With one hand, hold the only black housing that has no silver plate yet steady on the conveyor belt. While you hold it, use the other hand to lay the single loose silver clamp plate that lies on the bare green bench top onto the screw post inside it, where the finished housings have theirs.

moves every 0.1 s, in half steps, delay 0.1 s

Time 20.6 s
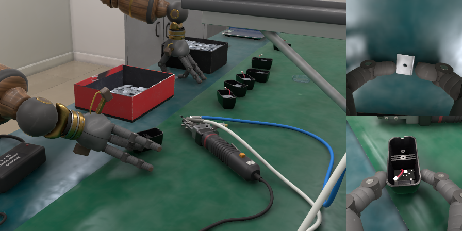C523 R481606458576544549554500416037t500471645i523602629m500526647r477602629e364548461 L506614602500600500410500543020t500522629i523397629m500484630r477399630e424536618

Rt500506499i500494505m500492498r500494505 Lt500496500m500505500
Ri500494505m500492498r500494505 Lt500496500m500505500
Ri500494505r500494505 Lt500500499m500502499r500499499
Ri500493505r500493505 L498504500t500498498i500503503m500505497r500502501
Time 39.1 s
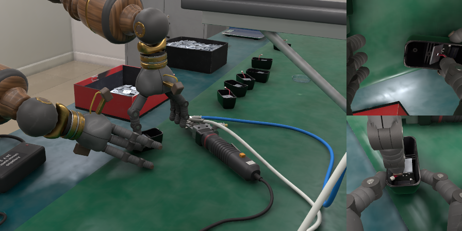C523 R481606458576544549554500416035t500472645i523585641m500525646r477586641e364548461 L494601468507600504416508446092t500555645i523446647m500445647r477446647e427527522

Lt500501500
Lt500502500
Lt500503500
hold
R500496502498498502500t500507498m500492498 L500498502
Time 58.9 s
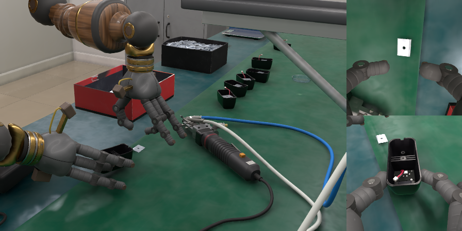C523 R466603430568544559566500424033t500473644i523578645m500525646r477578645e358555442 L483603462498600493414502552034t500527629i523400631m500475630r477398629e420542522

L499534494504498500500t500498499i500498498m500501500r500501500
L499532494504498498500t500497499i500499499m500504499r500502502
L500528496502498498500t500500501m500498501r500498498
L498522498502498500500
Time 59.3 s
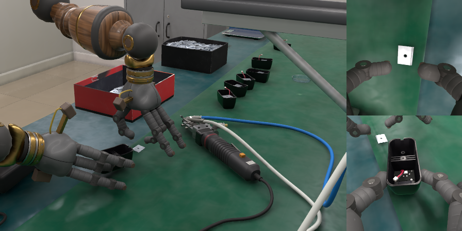C523 R466603430568544559565500424033t500473644i523578645m500525646r477578645e358555442 L483610461499600496414501550028t500524628i523402633m500479630r477399631e422539521

L500516500i500496496m500498501
L500512500r500498498
L498510500500500498500i500497498
Li500499500r500498498
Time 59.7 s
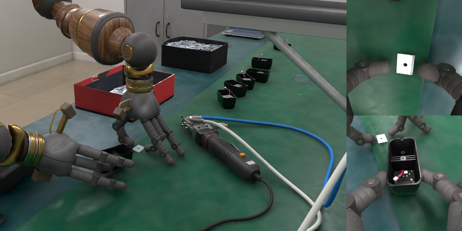C523 R466603430568544559566500424033t500473644i523578645m500525646r477578645e358555442 L483613460499600497413501549030t500525629i523402633m500477630r477399631e423538520

Lr500497497
Li500496496
Li500496496
Lt500496500m500505500r500498498
hold
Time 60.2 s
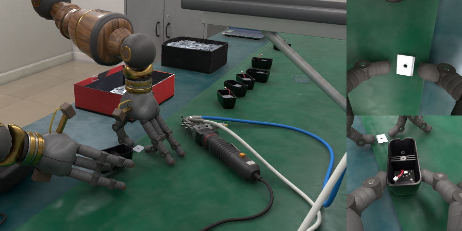C523 R466603430568544559566500424033t500473644i523578645m500525646r477578645e358555442 L483613460500600497413501549029t500524628i523401632m500477630r477400631e422538520

hold
Lt500497500m500505500
Lm500505501
Lt500497501
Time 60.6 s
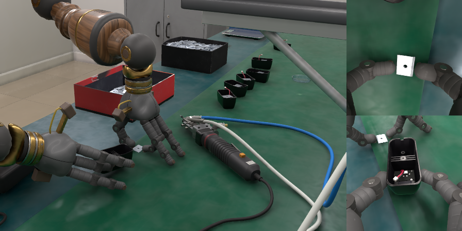C523 R466603430568544559566500424033t500473644i523578645m500525646r477578645e358555442 L483613460500600497413501549019t500521628i523401632m500484630r477400631e422538520

Lm500505500
Lt500496500m500505500
Lt500496500m500505500
Lt500499499i500497497m500503498r500498498
Lt500498498i500501500m500505496r500501501
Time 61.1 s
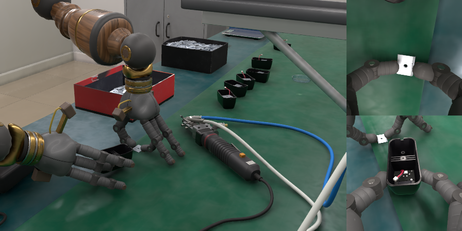C523 R466603430568544559566500424033t500473644i523578645m500525646r477578645e358555442 L483613460500600497413502549015t500519629i523401632m500487631r477400632e422538520

Li500503502r500504503
Li500504503m500505497r500505504
L498504502i500504503r500506505
L496504502502500502500r500506505
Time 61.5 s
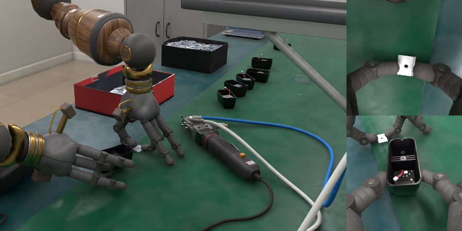C523 R466603430568544559566500424033t500473644i523578645m500525646r477578645e358555442 L484613460501600496413502549015t500519628i523405636m500487630r477403634e422538520

Li500503503r500506505
hold
hold
L494498505
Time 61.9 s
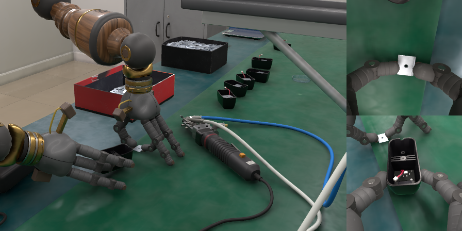C523 R466603430568544559566500424033t500473644i523578645m500525646r477578645e358555442 L484613460501600497413503549015t500519628i523405636m500487630r477404635e422538520

L494490505t500497499i500505503m500505498
L496484502
L498482500500498502500i500505503
L502482500500494500500t500496499i500505503
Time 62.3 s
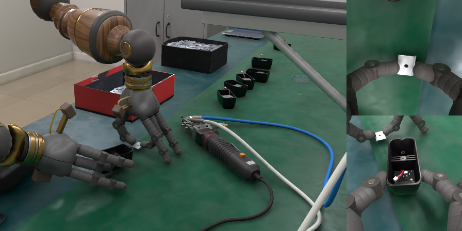C523 R466603430568544559566500424033t500473644i523578645m500525646r477578645e358555442 L483611460500600497413501549015t500519629i523410639m500487630r477408638e421539520

L504482500500490500500i500506503
L504480500500486500500
L506478497500482500500i500504502
R503498506 L506474497502476498500
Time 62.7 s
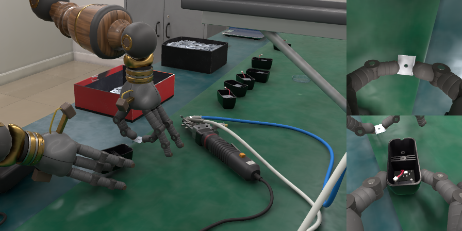C523 R466603430568544559566500424033t500473644i523578645m500525646r477578645e358555442 L484606460500600497408501539015t500519629i523416642m500487631r477409638e421538520

R505498512500502498500 L506468497502472498500
R509500515500506498500 L506470497500470498500
R512500519500508500500 L508476497500470498500
R516496525500510500500 L506482497500470498500
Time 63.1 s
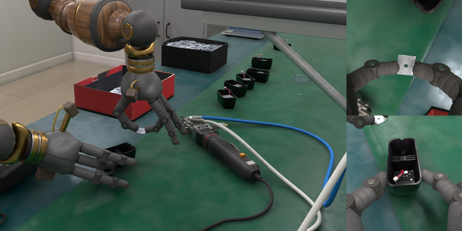C523 R468603433570544556563500422033t500473644i523578645m500525646r477578645e357557445 L486600460503600498402503518015t500519629i523417643m500487631r477409638e421538519

R521498532500510500500 L506486495500470498500
R523500536500512500500 L505488493500470498500
R523498534500512500500 L505490493500470498500
R523500536500512500500 L504492496500470498500
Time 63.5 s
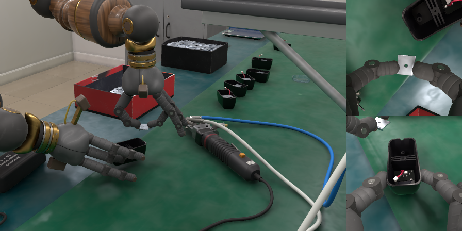C523 R473603440575544550556500417033t500473644i523578645m500525646r477578645e357559452 L487598458504600499400504495015t500519629i523417643m500487631r477409638e422536518

R525498536500512500500 L504494496500472498500
R521500534500512500500 L503494494500472498500
R519500530500510500500 L503494494500470498500
R514502523500508500500 L504496496500472498500
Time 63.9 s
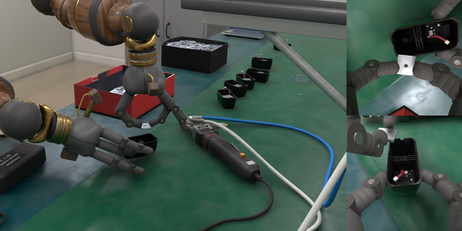C523 R479603448579544544549500413033t500473644i523578645m500525646r477578645e358560460 L488597457506600500404506472015t500519629i523417643m500487631r477409638e423534517

R509504515 L504496496502476498500
R505508512500502500500 L502496496502482498500
R505508506 L502498496500486498500
R502508504 L502498498500488500500
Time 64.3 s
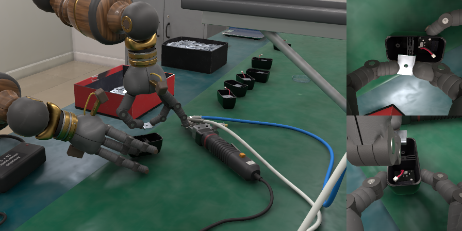C523 R480605450580544542546500411033t500473644i523578645m500525646r477578645e359560463 L489596456507600502409507458015t500519629i523417643m500487631r477409638e424532515

R500506502 L502496500500490500500
R500504502
L498500500
hold
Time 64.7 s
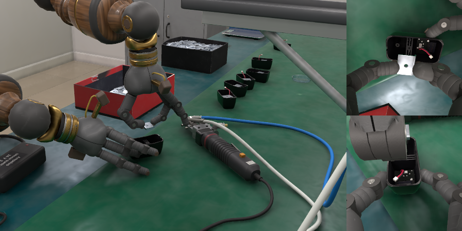C523 R481606450580544542546500411033t500473644i523578645m500525646r477578645e359560462 L489596456507600502411507454015t500519629i523417643m500487631r477409638e424531515

hold
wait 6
Rt500511497i500499500m500483495 L502512498500500498500
Rt500508498m500486496 L502524496
Rt500507498m500489497 L502526496502498498500
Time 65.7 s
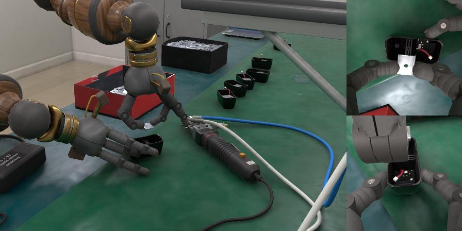C523 R480606450580544542546500411033t500473644i523578645m500525646r477578645e359560463 L489598456508600502411508454015t500519629i523417643m500487631r477409638e425531515

Rt500505499m500491498 L502524496
Rt500505499i500502499m500492498r500501499 L500520498
Rt500504499i500504498m500493498r500503498 L500518500
Ri500506498r500505497 L500514500
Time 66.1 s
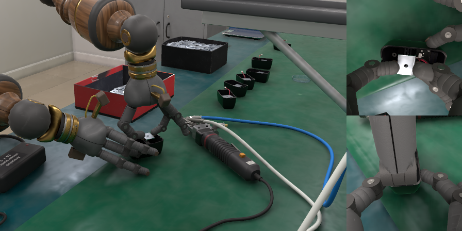C523 R481606450580544542546500411034t500473645i523578645m500525646r477578645e359560463 L489603455508600503412509454015t500519629i523417643m500487631r477409638e427528514

Ri500506497r500506497 L502510500
Ri500505498r500506497 L500506500
Ri500503498 L500504500
hold
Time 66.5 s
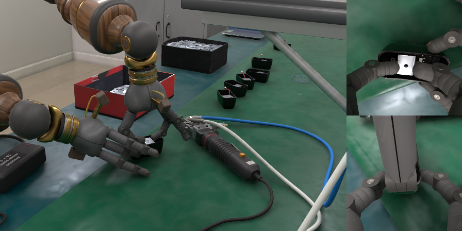C523 R481606450580544542547500411035t500472645i523584642m500525646r477584642e359560462 L489605455508600503412509454015t500519629i523417643m500487631r477409638e427527514

L500502502
hold
hold
Rt500505499i500499501r500499501
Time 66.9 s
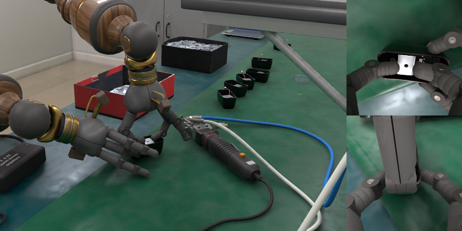C523 R481606450580544542546500411035t500472645i523585641m500525646r477585641e359560462 L489605455509600503412509454014t500519629i523417643m500487631r477409638e427527514

Rm500492498 L500502502
hold
hold
L500500502502500496500t500498498m500502499
L498498500503500494500t500500499m500500501
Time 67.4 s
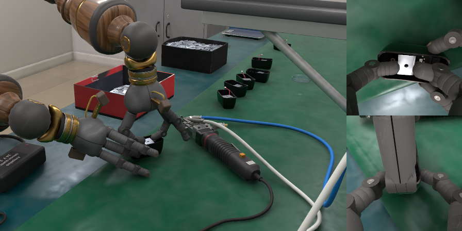C523 R481606450580544542547500411035t500472645i523585642m500525646r477584642e359560462 L490605455510599503412510454014t500519629i523417643m500487630r477409638e427528514

Lt500502500m500498500
hold
hold
hold
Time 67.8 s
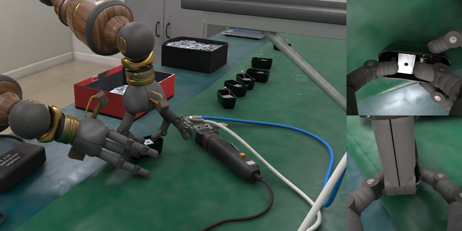C523 R481606450580544542547500411035t500472645i523585642m500525646r477584642e359560462 L489605455511599504412512454017t500520629i523417643m500485631r477409638e426528514

hold
L498496500
Ri500501500m500493498r500501499 L498494500t500502501
L498492500
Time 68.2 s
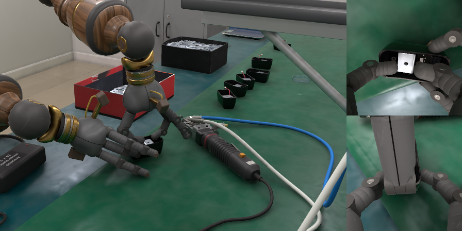C523 R481606450580544542547500411035t500472645i523585642m500525646r477584642e359560462 L489605455511599504412512454018t500520629i523417643m500485631r477409638e425529514

L500488500t500501500
L500484500t500498500i500493496m500498500r500496497
Ri500501499 L500480500498500502500i500487492r500493494
L502472502498500504500t500497500i500487491
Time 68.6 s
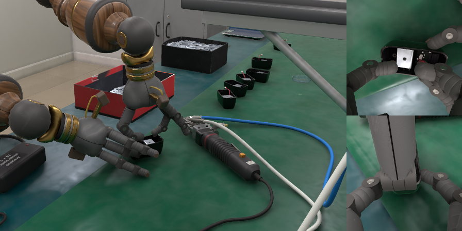C523 R481606450580544542547500411035t500472645i523586642m500525646r477585641e359560462 L489602455511599504412511454019t500520629i523412640m500484631r477406636e425530514

L504466504499500506500i500488491r500493494
Ri500499500m500492498r500499501 L504466502499500506500i500491493r500494495
L504472502499500506500i500494496
L502484502i500496497
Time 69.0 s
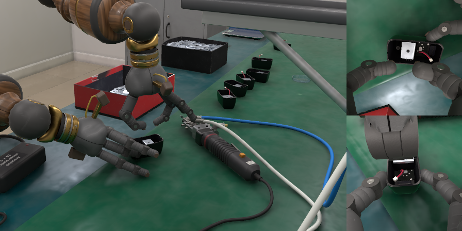C523 R481606450580544542547500411035t500472645i523585641m500525646r477585642e359560462 L490595455506600503412507454018t500518629i523399631m500483631r477399630e426529514

hold
Lr500499499
Li500498498
hold
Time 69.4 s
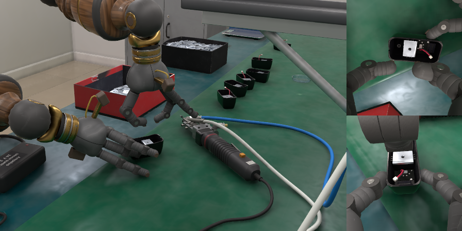C523 R481606450580544542546500411035t500472645i523585641m500525646r477585642e359560462 L490594455506600503412506454018t500518629i523401632m500483631r477398629e426528515

Lt500506506i500500499m500494506r500504503
Lt500522515i500506505m500476516r500513510
Lt500543517i500516510m500456517r500522514
Lt500547512i500521512m500450510r500524514
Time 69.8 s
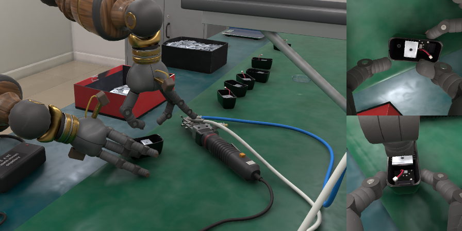C523 R481606450580544542546500411035t500472645i523585641m500525646r477585642e359560462 L490594455506600503412506454054t500535642i523407637m500463645r477408637e426528515

Lt500540503r500518510
Li500512505r500510505
Lt500512497m500493498
hold
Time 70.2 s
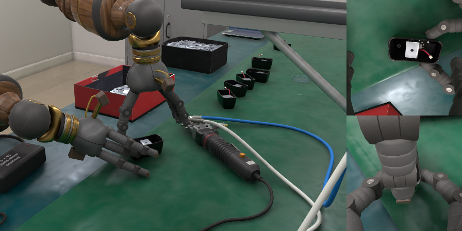C523 R481606450580544542546500411035t500472645i523585641m500525646r477585642e359560462 L490594455506600503412506454126t500573646i523425646m500427647r477425646e426528515

Rt500504499m500494499 Lt500498499i500505500m500503499r500505500
Rt500501500m500498500 L500500500498492500500t500489499i500513500m500511500r500512500
Rt500499500m500501500 L498500502498484500500m500512500r500512500
Rt500498500m500502500 L498498502500478500500t500490500i500512500m500511500r500511500
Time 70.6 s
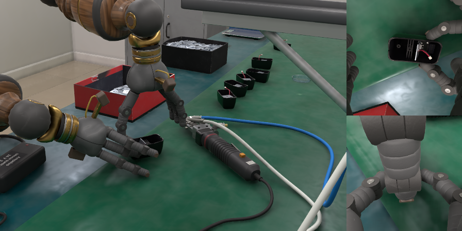C523 R481606450580544542547500411036t500472645i523585641m500526647r477585642e359560462 L490594455506600502415506448112t500566645i523437647m500436647r477436647e426529515

R496498498t500496500m500503500 L498498502500472500500t500493500i500512500m500511500r500511500
R483492491t500495500m500504500 L498496500498468502500t500494500i500512500m500511500r500511500
R470482483t500490500i500509495m500510500r500509495 L498498502498464502500t500494500i500512500m500511500r500511500
R463472469i500512493r500513491 L498496502498462500500t500494499i500512500m500511500r500511500
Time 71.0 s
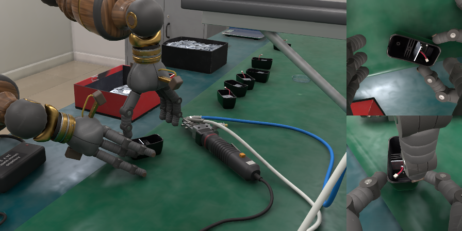C523 R477604448579544542546500411045t500467645i523586641m500530647r477586641e356562462 L490594456504600502429505429093t500559646i523450647m500448647r477448647e427528515

R460464457i500513491r500512491 L496498502498464500500t500493499i500512500m500511500r500511500
R461460445i500509493m500504500r500509492 L496498500500464502500t500492500i500512500m500511500r500511500
R462458437r500509492 L498498500500464502500t500491500i500510500m500511500r500511500
R464458435i500503498 L498496500498464500500t500490500i500505500m500505500r500505500
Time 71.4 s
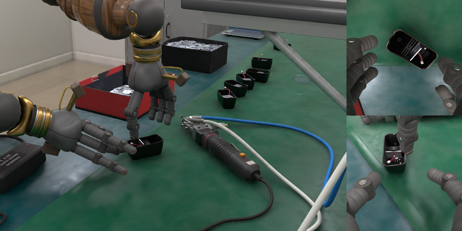C523 R469596437580544542546500411058t500461645i523597634m500537647r477596635e348564456 L489594456502600503452504412073t500551645i523463647m500461647r477461647e427528515

R466460439i500504496 L496498500498464500500t500489500i500504500m500505500r500505500
R471464448r500507494 L496498498498462502500t500490500i500502500m500504500r500504500
R476472460i500504497r500504496 L496496498498462502500t500490500
R483478469r500504496 L496496498498464500500t500496499i500504499m500504499r500504499
